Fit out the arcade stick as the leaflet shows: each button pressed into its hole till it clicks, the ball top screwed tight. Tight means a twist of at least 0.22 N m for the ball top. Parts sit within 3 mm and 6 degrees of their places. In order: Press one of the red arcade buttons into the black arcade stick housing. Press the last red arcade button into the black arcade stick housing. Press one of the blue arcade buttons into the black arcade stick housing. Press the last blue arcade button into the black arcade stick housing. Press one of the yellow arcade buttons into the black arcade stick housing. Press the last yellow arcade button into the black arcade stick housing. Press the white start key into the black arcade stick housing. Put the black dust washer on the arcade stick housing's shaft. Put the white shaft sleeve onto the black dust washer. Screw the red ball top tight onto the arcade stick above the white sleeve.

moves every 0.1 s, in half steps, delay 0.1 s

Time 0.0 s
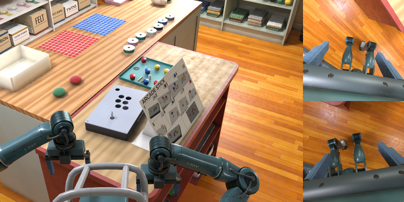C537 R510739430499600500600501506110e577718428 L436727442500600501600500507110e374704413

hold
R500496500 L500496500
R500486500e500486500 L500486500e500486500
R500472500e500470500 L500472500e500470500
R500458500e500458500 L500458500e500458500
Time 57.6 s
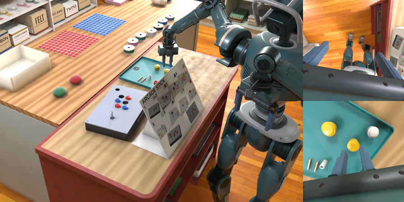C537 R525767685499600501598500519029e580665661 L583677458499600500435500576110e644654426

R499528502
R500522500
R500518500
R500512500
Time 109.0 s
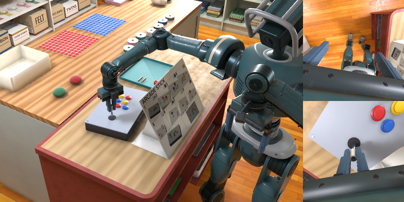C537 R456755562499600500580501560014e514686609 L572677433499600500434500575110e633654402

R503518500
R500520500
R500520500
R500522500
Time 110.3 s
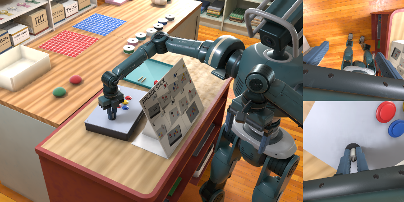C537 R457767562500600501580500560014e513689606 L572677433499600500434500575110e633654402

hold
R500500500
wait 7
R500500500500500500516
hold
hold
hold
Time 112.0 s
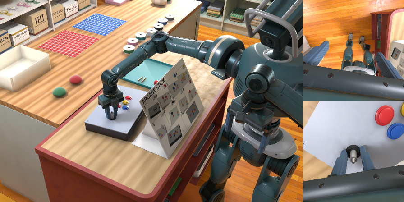C537 R456765564500600501580500560030e513689607 L572677433499600500434500575110e633654402

R470464574500498500514
R468462585
R470462592500498500500
R473462598
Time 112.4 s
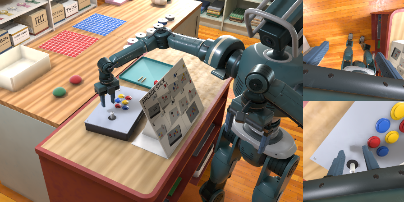C537 R450758580499600500579500561044e516685610 L572677433499600500434500575110e633654402

R477462600
R484462601
R492464600501498498500
R502464601
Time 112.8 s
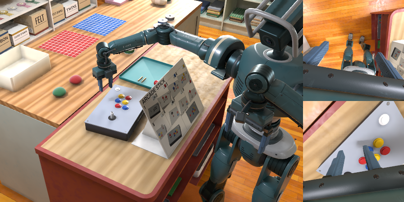C537 R446750601500600500579500562044e518681614 L572677433499600500434500575110e633654402

R512466601
R523468600502498501500
R537470596
R552474590500498500500
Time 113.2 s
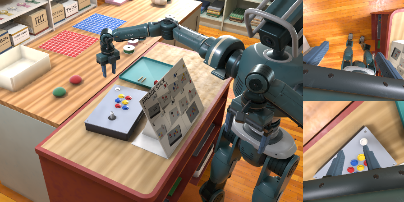C537 R449743622500600501577500563044e523677618 L572677433499600500434500575110e633654402

R564480582e555460538
R578486572
R587492562
R595498555500498497500
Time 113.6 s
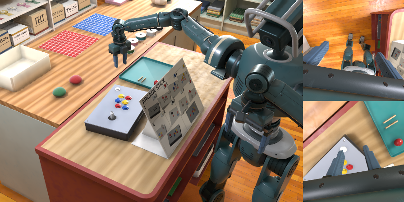C537 R464739639499600501577500564044e534668626 L572677433499600500434500575110e633654402

R598506545
R600516536500498500500
R601524529
R599534522498498499500e571484515
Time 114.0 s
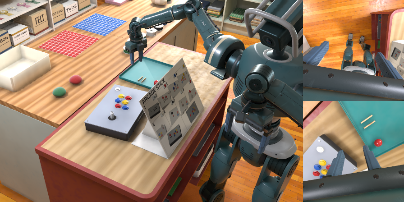C537 R484741648499600501576500565044e550659632 L572677433499600500434500575110e633654402

R595544517e565494512
R586560512
R573572509500498500500
R553578505
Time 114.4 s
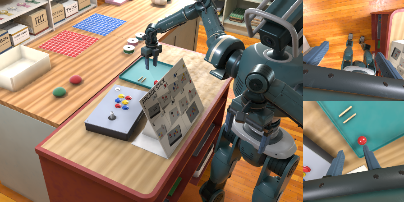C537 R504751652500600501575499566044e564656634 L572677433499600500434500575110e633654402

R534576503
R517562501
R507542501
R502520501
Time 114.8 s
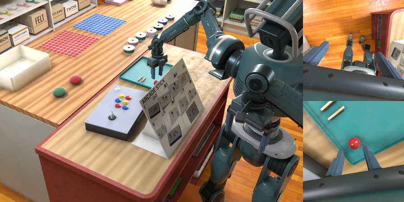C537 R510766652500600501575500566044e564661635 L572677433499600500434500575110e633654402

hold
hold
R500504500
R500526503500502500500
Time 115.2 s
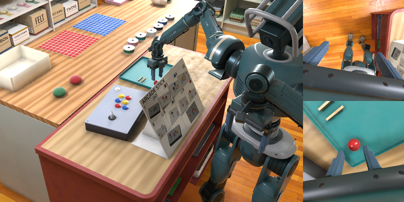C537 R510768653500600501575500566044e563662636 L572677433499600500434500575110e633654402

R500548503500506500500
R500554503502510501500
R500546500502510501500
R500532500e492522501
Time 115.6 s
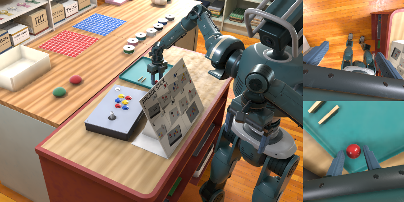C537 R510777653499600501578500563044e559667636 L572677433499600500434500575110e633654402

R500518500
R500508500
hold
hold
R500500500500500500478
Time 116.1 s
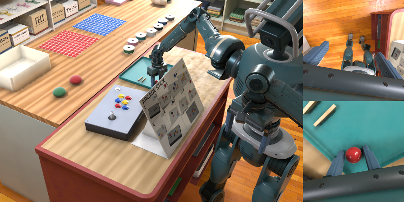C537 R510780653499600501579500561044e558670636 L572677433499600500434500575110e633654402

R500498500
R500496500
hold
hold
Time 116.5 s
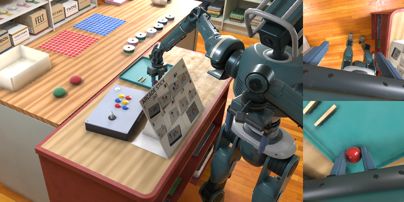C537 R510780653499600501579500561033e558670636 L572677433499600500434500575110e633654402

hold
hold
R494480498500496500500
R484460494498490499500
R462446486498484499500
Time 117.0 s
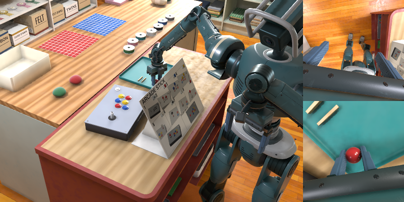C537 R509777653499600501578500563033e559669636 L572677433499600500434500575110e633654402

R440444479500480500500
R420446468501476498500
R408452460501474498500
R403460451500474500500
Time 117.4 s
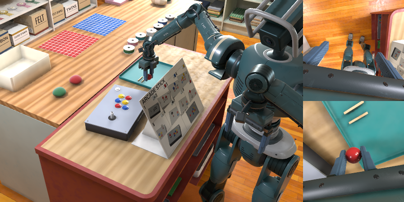C537 R496765647500600501567499574033e556665635 L572677433499600500434500575110e633654402

R407466446500476500500e447518485
R410470436500476500500e449524483
R413472430499474502500
R419476422500474500500
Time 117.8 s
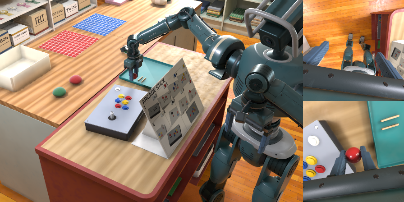C537 R476758635500600501552499585033e544668631 L572677433499600500434500575110e633654402

R427480416502474501500
R437484406502474501500
R446484403500474500500
R456486396500474500500
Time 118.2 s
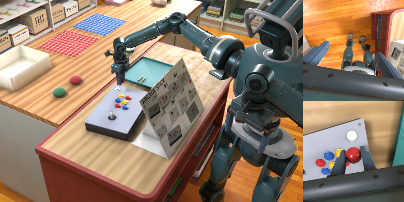C537 R462754616500600501535499594033e533673626 L572677433499600500434500575110e633654402

R465490392499474502500
R477494387499474502500
R485496386500476500500
R494498386500476500500
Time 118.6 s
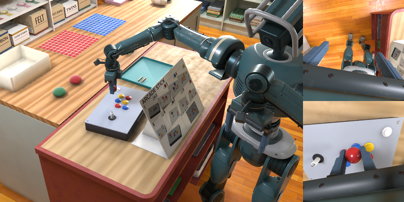C537 R455752593499600501517499599033e524677620 L572677433499600500434500575110e633654402

R501500386498474499500
R507506394498476499500
R511510408500478500500
R511514431500484500500
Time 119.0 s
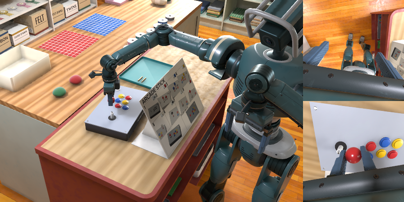C537 R455753570500600501499499600033e517682612 L572677433499600500434500575110e633654402

R509514455499490502500
R504510480497494500500
R502504494
R500500500500500500500
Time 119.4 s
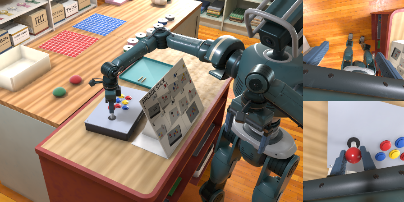C537 R457755562499600500492500600033e514684609 L572677433499600500434500575110e633654402

hold
hold
R500504500
R500508500
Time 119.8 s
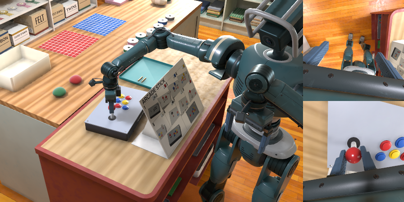C537 R457755562499600500492500600033e514684609 L572677433499600500434500575110e633654402

R500512500
R500512500
R500512500
R500512500
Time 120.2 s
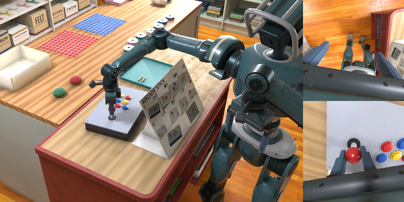C537 R457757562499600500492500600033e514685608 L572677433499600500434500575110e633654402

hold
hold
hold
R503502500500514500500
R503502500500532500500
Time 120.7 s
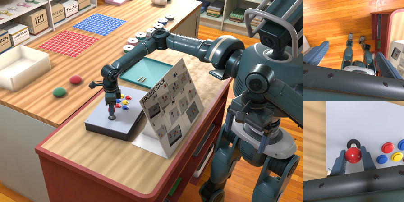C537 R456759562499600500492500600033e513685608 L572677433499600500434500575110e633654402

R503502500500562500500e497492500
R503502500500590500500
R503502500498604499500
R501502498498606499500
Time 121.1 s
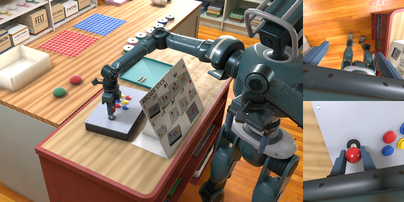C537 R456759562499600500533500594033e513684608 L572678433499600500434500575110e633654402

R501502498500608500500
R501502498499608502500
R501502498499608502500
R501502498499608502500
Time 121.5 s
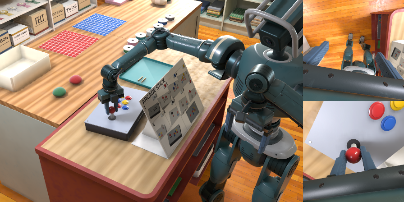C537 R457759562499600501590500544033e513684608 L572677433499600500434500575110e633654402

R501502498499608502500
R501502498499606502500
R501502498499606502500
R501502498499606502500
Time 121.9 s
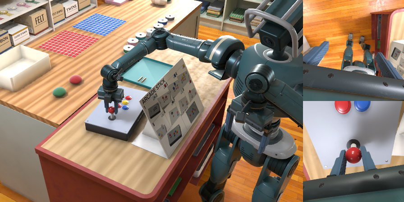C537 R457759562500600500595500469033e513685608 L572677433499600500434500575110e633654402

R501502498500608503500
R498502499500608503500
R500502500500608503500
R500502500502606501500
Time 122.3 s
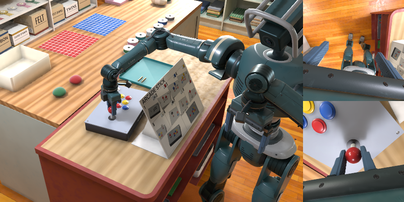C537 R457759562500600500546500411033e513685608 L572677433499600500434500575110e633654402

R500502500500606500500
R500502500500606500500e497496497
R500502500500608500500
R500502500500608500500
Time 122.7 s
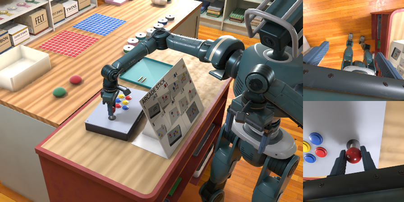C537 R457759562499600500471500404033e513685608 L572677433499600500434500575110e633654402

R500502500500606500500
R500502500500606500500
R500502500500606500500
R500502500500606500500
